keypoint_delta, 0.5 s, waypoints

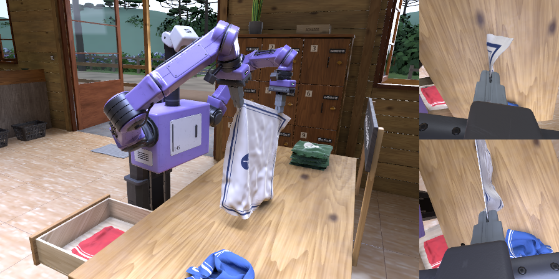R 96 153 920, 27 90 35, 80 -1 -60, 2. L 290 224 1182, -5 100 -6, 67 -2 -74, 2. Base. Camera 1414, 1 29 96, 100 -2 0

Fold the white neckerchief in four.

R500500500503499497496499502 L518505526488496475482498481 B500500500
